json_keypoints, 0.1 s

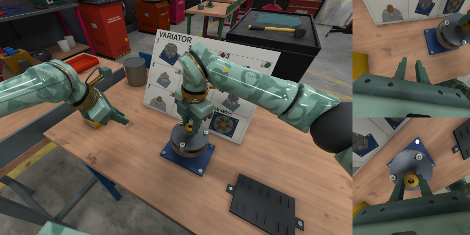R 443 49 146, -1 1 -100, -65 -76 0, 35. L 419 271 158, 39 -32 -86, -64 -77 -1, 24. Base. Camera 120 19 518, 68 16 -72, 23 -97 0
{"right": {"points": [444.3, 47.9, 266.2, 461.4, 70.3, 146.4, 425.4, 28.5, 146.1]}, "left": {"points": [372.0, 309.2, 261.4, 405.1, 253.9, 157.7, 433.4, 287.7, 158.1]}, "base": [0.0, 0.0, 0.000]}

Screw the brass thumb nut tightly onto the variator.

{"right": {"points": [447.3, 47.2, 265.9, 469.4, 56.6, 145.7, 422.7, 39.4, 146.1]}, "left": {"points": [372.9, 308.8, 261.0, 405.7, 253.3, 157.4, 434.4, 287.5, 157.8]}, "base": [-0.1, 0.0, 0.000]}
